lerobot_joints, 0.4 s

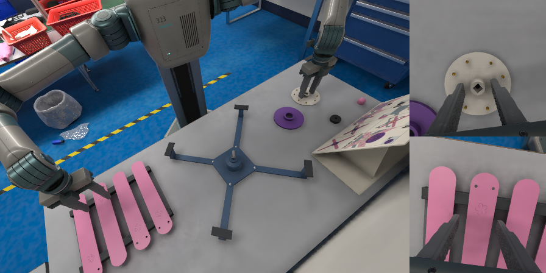R joints 78 74 -84 102 -94 86 -161, 534 -512 57, 0 0 -100, -16 99 0, 67. L joints 106 80 -124 124 -98 73 -136, 430 457 23, 0 0 -100, 0 100 0, 48. Torso joints 658. Base. Camera 887 -167 680, -56 13 -82, 39 91 -12
{"right_j1.pos": 78.5, "right_j2.pos": 73.6, "right_j3.pos": -84.1, "right_j4.pos": 101.8, "right_j5.pos": -94.3, "right_j6.pos": 85.6, "right_j7.pos": -160.8, "right_grip.pos": 52, "left_j1.pos": 105.8, "left_j2.pos": 79.7, "left_j3.pos": -123.8, "left_j4.pos": 123.5, "left_j5.pos": -98.1, "left_j6.pos": 73.3, "left_j7.pos": -135.8, "left_grip.pos": 37, "t1.pos": 657.8, "forward.pos": 0.0, "left.pos": 0.0, "turn_left.pos": 0.0}

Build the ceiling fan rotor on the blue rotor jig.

{"right_j1.pos": 78.6, "right_j2.pos": 73.6, "right_j3.pos": -84.1, "right_j4.pos": 101.8, "right_j5.pos": -94.3, "right_j6.pos": 85.7, "right_j7.pos": -160.8, "right_grip.pos": 52, "left_j1.pos": 103.6, "left_j2.pos": 80.0, "left_j3.pos": -121.9, "left_j4.pos": 123.2, "left_j5.pos": -98.3, "left_j6.pos": 73.2, "left_j7.pos": -136.2, "left_grip.pos": 6, "t1.pos": 656.8, "forward.pos": 0.0, "left.pos": 0.0, "turn_left.pos": 0.0}
